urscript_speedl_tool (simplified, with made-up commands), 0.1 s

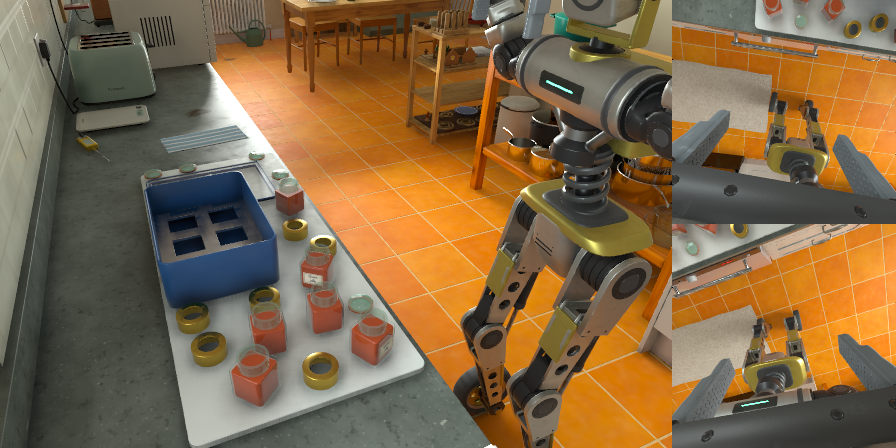R 183 134 987, 0 100 0, -30 0 96, 110. L 220 134 697, 0 100 0, -30 0 95, 110. Base. Camera 615, 0 54 84, 100 1 0

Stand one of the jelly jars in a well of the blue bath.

right: speedl(in_tool([0.000, 0.000, 0.000, 0.00, 0.00, 0.00]), a=5)
right: rq_move(0)
left: speedl(in_tool([0.000, 0.000, 0.000, 0.00, 0.00, 0.00]), a=5)
left: rq_move(0)
set_base([0.300, 0.003, 0.24])
